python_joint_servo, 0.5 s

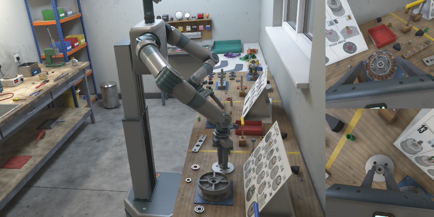R joints 77 65 -122 91 -99 46 1, 490 -518 23, 0 0 -100, 51 -86 0, 35. L joints 52 24 -112 126 -6 -86 94, 448 1 87, 66 -27 -70, -38 -92 0, 128. Torso joints 919. Base. Camera 543 -1889 953, -22 89 -40, 98 20 -10
right.servo_j([1.343, 1.132, -2.138, 1.597, -1.728, 0.806, 0.025])
right.gripper.move(0.035)
left.servo_j([0.908, 0.425, -1.961, 2.207, -0.109, -1.500, 1.634])
left.gripper.move(0.128)
torso.move(0.919)
base.move(0.000, 0.000, 0.000)

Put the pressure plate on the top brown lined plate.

right.servo_j([1.403, 1.179, -2.119, 1.661, -1.728, 0.880, 0.025])
right.gripper.move(0.023)
